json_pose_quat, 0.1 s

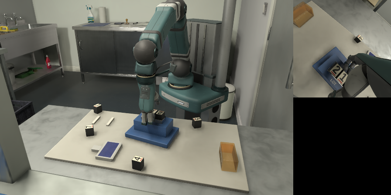R 452 261 918, -51 -31 -80, 68 42 -60, 51, tips 15 3 125, 23 68 95, 5 70 100. Base. Camera 915 849 1321, -54 -73 -41, -80 60 -2
{"arm": {"position": [0.452, 0.261, 0.918], "rotation": [0.155, -0.463, -0.828, 0.277], "gripper": 0.051, "thumb": [0.015, 0.003, 0.125], "index": [0.023, 0.068, 0.095], "middle": [0.005, 0.070, 0.100]}, "base": [0.000, 0.000, 0.000]}

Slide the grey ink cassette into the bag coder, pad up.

{"arm": {"position": [0.452, 0.262, 0.924], "gripper": 0.054, "thumb": [0.016, 0.000, 0.124], "index": [0.023, 0.069, 0.095]}}
